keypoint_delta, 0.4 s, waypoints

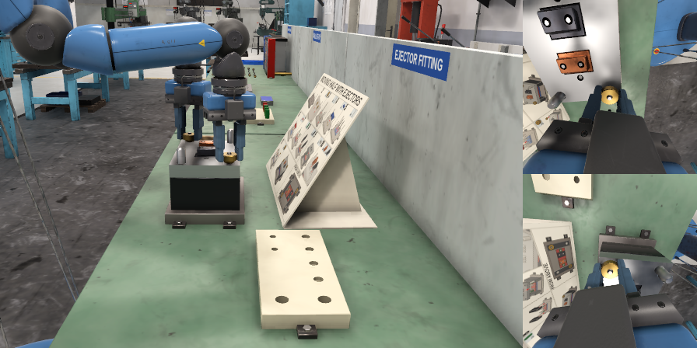R -59 260 928, 0 100 -1, -95 0 -32, 29. L -161 259 1094, 0 100 1, -97 0 25, 31. Base. Camera 398, 1 31 95, 100 -2 0

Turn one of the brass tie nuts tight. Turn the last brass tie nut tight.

R500500499471499476529500528 L498500500540499506459500494 B500500500
